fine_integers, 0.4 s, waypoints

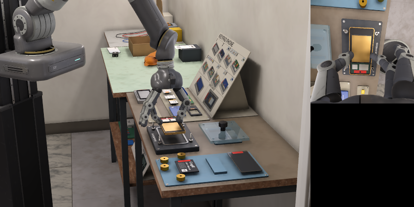R 512 153 885, 16 -18 -97, -76 -65 0, 47, tips 0 -37 176, 30 95 176, 0 34 178, -30 94 177. Camera 1349 -1352 1523, -48 81 -32, 86 50 -2
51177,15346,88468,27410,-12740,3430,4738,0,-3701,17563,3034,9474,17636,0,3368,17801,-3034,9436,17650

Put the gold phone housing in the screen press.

51347,15646,85614,27295,-12939,3457,3218,0,-3134,17423,3034,9463,17644,0,2515,17574,-3034,9509,17583
